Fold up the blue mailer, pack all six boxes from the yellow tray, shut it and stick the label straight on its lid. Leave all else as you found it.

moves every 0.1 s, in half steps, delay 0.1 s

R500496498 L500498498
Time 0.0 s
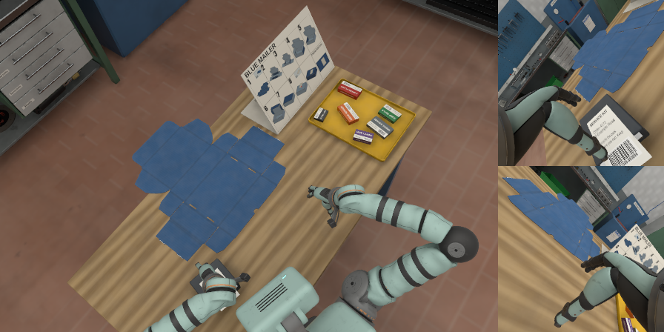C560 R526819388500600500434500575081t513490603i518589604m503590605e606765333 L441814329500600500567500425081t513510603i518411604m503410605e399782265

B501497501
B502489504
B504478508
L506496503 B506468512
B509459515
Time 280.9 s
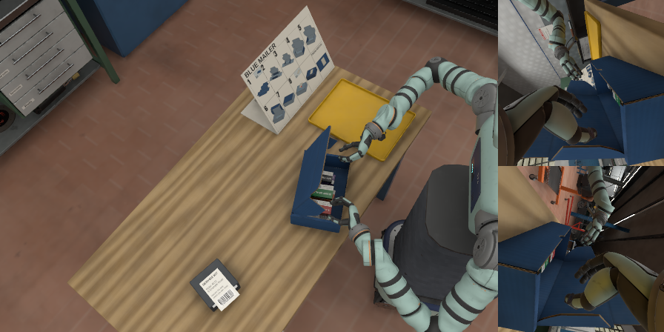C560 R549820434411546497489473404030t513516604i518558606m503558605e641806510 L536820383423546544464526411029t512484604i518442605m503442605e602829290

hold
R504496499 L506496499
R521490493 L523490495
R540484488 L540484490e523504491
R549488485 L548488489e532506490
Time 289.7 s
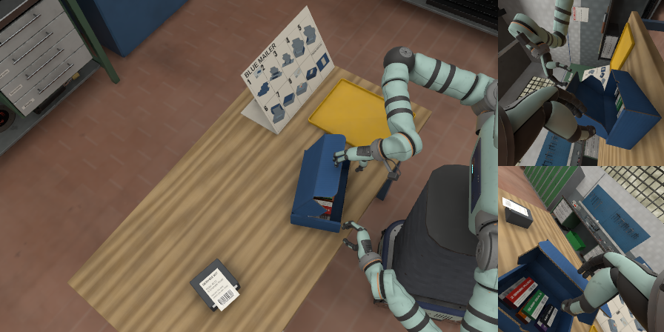C560 R547788405476597506406476523054t513506604i518571605m503572605e589748472 L544811359445568549487551415026t512480604i518441605m503442605e612814270

hold
R506490525495492505500 L493486507499496492500t500506500i500494500m500494500
R511484552488484510500 L484476516496494485500t500511500i500489500m500488500
R512482568484478512500 L480470523495492481500t500513500i500487500m500487500
R514480573484476512500e561560606 L478468525495492479500
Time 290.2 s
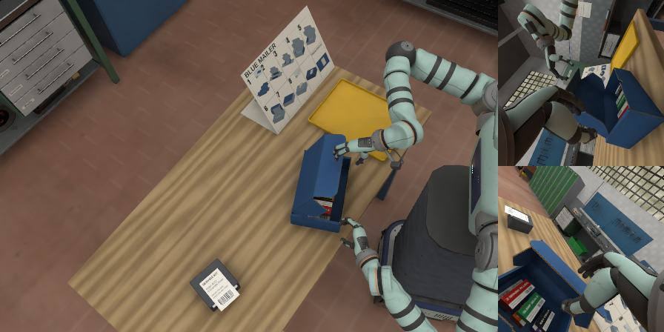C560 R548785412472596498405472517054t513506604i518572605m503572605e593751481 L541809361449573547494551414041t512487605i518434605m503434606e607811269

R514480571484476514500e573554595 L476466523493490479500
R509482566486474512500e582546587 L473462520493490477500
R502484559490474511500 L473460522494490475500
R493490549495474507500 L472460524494488473500
R484496540501472504500 L470462524494488475500
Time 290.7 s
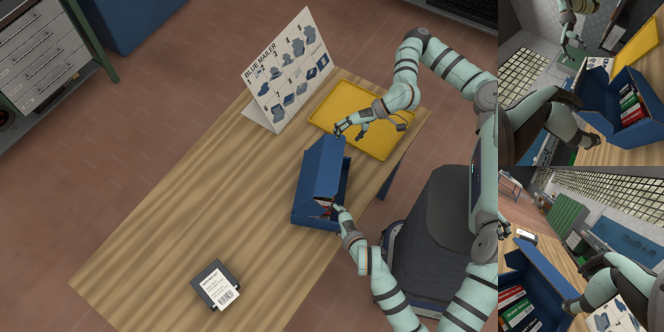C560 R549781429465591478407463498054t513506604i517572605m503572605e613764506 L533800367464586537513544411054t512494604i518427605m503428605e589797271

R479498535506472503500 L471462522494488475500
R475502531510468499500 L471462522494490475500
R475504531512466498500 L473464522495490477500
R475506531513466496500 L475468523495490481500
R476508529513466496500 L475470523494492483500
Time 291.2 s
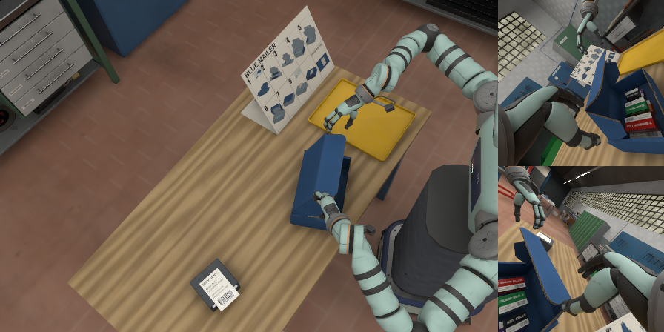C560 R542782439472593476412465467054t513506604i517572605m503572605e622766511 L525791374483594529532533411054t512494604i518427605m503428605e575784280

R478510527513470496500 L477474521496494485500
R480514525513474496500 L479478519498494488500
R483516520510480497500 L481484518499496492500
R486518514506488499500 L485494518499498496500
R487530508 L486516514
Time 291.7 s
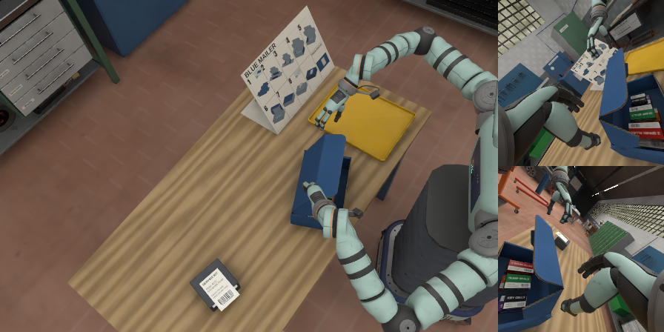C560 R536786446481596480422473444054t513506604i517572605m503572605e620768510 L519786379493597525540526412054t512494604i518427605m503428605e566778290

R485544504 L488538512
R486550498 L490554511
R487548494 L493558509
R492528497 L497536506
L502510502
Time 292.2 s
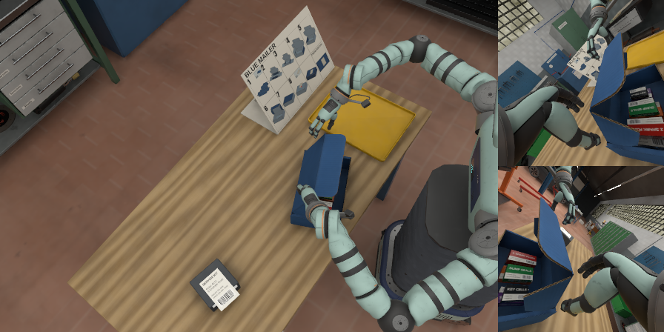C560 R531799446482596480422474443054t513506604i517572605m503572605e617775508 L515798383493597525540525412054t512494604i518427605m503428605e565785293

hold
hold
hold
R500498500500498500500
L500498498
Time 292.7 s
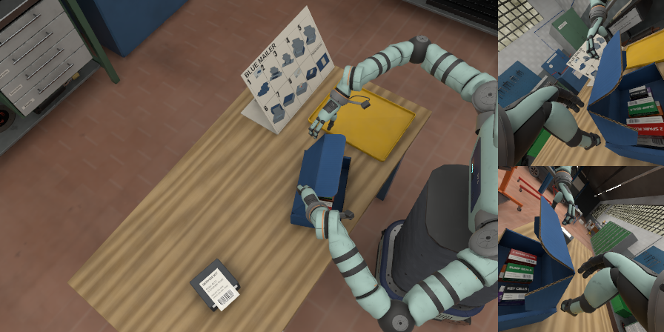C560 R531799446482596481423474442054t513506604i517572605m503572605e617776508 L515799383493597525540525412054t512494604i518427605m503428605e565786293

hold
R504496499
L502496500
hold
R502496500
R502500498 L504502501
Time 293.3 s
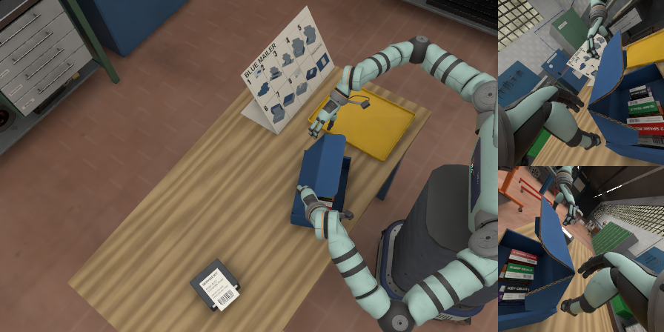C560 R531799446482596480423474442054t513506604i517572605m503572605e617776508 L515799383493597525540525412054t512494604i518427605m503428605e565786293

R503508494498502500500 L506508503502498498500
R501514492 L505514505503498496500
R501518490498500500500 L505518507
R503518490496502497500 L507516509502500498500
R503514490494502497500 L507512509505498497500
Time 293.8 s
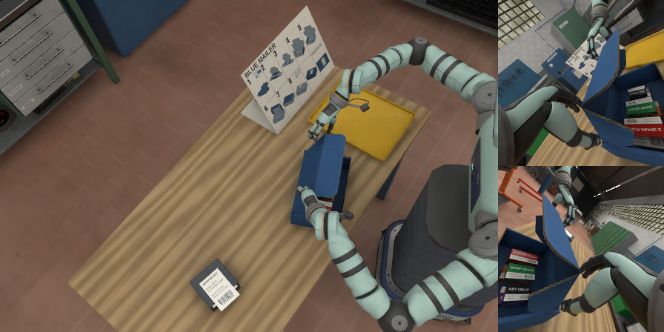C560 R531803444482596479422473443054t513506604i517572605m503572605e617778508 L516803384495596526542526413054t512494604i518427605m503428605e566788294

R501506490490502497500 L507508507507496491500
R499502490483504491500 L507502507510496483500
R501500490477504489500 L505500507515496480500e501520510
R503500490475504488500 L507500509517496478500
R509504491482504497500 L513504506514496488500
